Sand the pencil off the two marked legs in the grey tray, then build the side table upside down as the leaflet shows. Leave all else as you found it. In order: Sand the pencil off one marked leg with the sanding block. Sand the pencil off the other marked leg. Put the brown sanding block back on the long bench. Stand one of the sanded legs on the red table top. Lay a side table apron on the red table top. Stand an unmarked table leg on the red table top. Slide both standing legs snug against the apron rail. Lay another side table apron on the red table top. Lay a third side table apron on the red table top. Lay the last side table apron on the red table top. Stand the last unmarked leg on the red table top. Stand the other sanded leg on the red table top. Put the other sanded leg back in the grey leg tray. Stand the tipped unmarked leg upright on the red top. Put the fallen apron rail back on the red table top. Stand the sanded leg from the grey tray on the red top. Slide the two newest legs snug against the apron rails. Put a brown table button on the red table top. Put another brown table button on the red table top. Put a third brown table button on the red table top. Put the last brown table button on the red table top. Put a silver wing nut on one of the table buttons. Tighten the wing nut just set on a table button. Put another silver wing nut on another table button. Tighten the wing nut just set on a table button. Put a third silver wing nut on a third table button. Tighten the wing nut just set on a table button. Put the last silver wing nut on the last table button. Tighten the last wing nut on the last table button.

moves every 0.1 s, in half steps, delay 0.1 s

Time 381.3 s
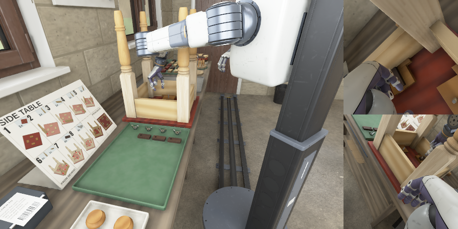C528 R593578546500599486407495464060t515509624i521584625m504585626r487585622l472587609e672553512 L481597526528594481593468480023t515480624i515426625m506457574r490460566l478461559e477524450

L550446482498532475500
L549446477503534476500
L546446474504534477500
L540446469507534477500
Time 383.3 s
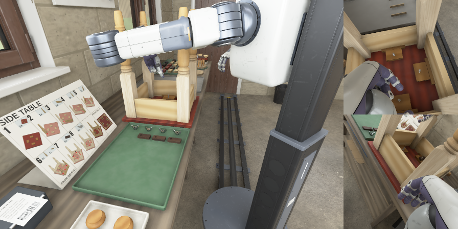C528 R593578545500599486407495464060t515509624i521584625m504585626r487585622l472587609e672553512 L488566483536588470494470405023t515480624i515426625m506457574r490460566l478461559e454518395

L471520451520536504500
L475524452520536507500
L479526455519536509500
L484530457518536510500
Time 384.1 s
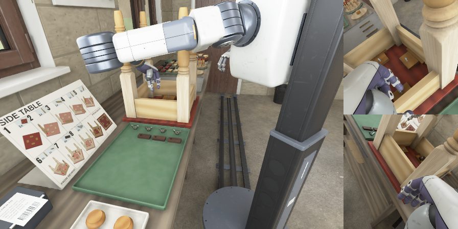C528 R593578545500599486407495464060t515509624i521584625m504585626r487585622l472587609e672553512 L480577467516597480451490413023t515480624i515426625m506457574r490460566l478461559e456518376

L461518487503530487500
L438528489505512491500
L426550481509492502500
L433574458511476512500
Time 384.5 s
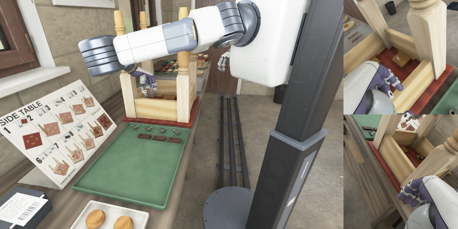C528 R593578546500599486407495464060t515509624i521584625m504585626r487585622l472587609e672553512 L472583464518597482439497421023t515480624i515426625m506457574r490460566l478461559e456521376

L453584441511472515500
L472590425511470518500
L482590420511470518500
L489586416511470518500
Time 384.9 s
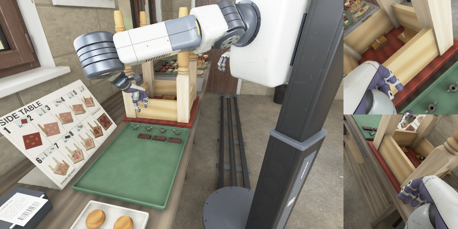C528 R593578545500599486407495464060t515509624i521584625m504585626r487585622l472587609e672553512 L463599452511599492455498411023t515480624i515426625m506457574r490460566l478461559e459519366

L494578415510470516500
L500558431508476515500
L502540449506484511500
L501520474503492505500
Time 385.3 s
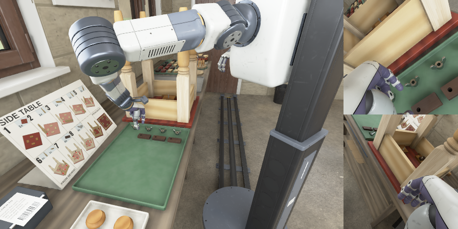C528 R593578545500599486407495464060t515509624i521584625m504585626r487585622l472587609e672553512 L462613438502600499471500404023t515480624i515426625m506457574r490460566l478461559e463513355

L498508490
L500502500
hold
hold
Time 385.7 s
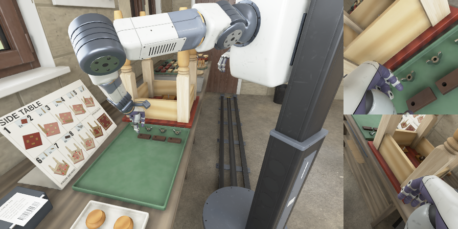C528 R593578546500599486407495464060t515509624i521584625m504585626r487585622l472587609e672553512 L462614436500600500474500404023t515480624i515426625m506457574r490460566l478461559e463511354

hold
L499516502
L500534503
L500546500
L500542500
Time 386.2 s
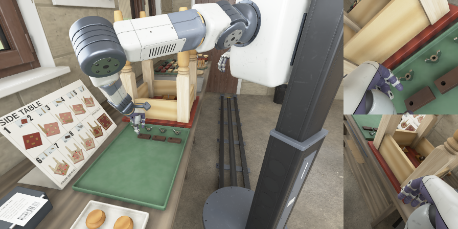C528 R593578545500599486407495464060t515509624i521584625m504585626r487585622l472587609e672553512 L462617436500600500474500404023t515480624i515426625m506457574r490460566l478461559e463513355

L500532500
L500520500
L500510500
hold
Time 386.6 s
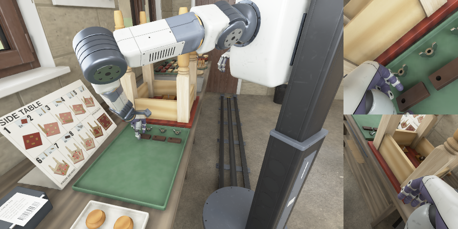C528 R593578545500599486407495464060t515509624i521584625m504585626r487585622l472587609e672553512 L462624436500600500474500404023t515480624i515426625m506457574r490460566l478461559e462518357

hold
Lt500495500i500505500
Lt500489500i500511500
Li500511500
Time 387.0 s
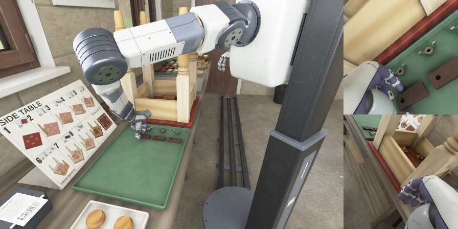C528 R593578545500599486407495464060t515509624i521584625m504585626r487585622l472587609e672553512 L462624436500600500474500404020t515478624i515429625m506457574r490460566l478461559e462518357

Lt500499500i500502500
Lt500496499i500505498m500500498r500500498l501500499
Lt501491498i502509497m500500497r500500497l501500497
L500498500t501490498
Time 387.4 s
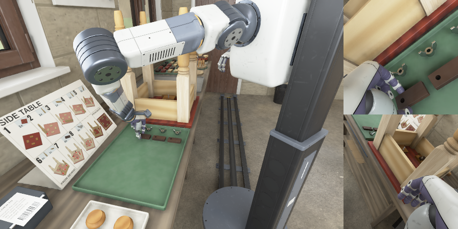C528 R593578545500599486407495464060t515509624i521584625m504585626r487585622l472587609e672553512 L462624436500600500474500404012t515473624i515435625m506457574r490460565l479461559e462518357

L500478500t501489498i501509498m500500497r500500497
L500456500m500500497r500500497l501500498
L500446500m500500497l501500498
L501456498i501510497m500500497r500500497l500500498
